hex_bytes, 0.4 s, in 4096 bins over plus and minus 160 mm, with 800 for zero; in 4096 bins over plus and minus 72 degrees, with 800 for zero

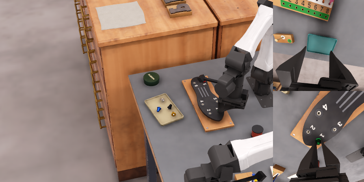R 251 1220 1274, -1 100 1, 39 -1 92, 16. L 207 1160 780, -1 100 4, 20 4 -98, 75. Camera 2048, -4 66 75, 100 6 0

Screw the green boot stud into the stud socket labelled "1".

8027FA8017F47FACDDEA4800800800800800800000
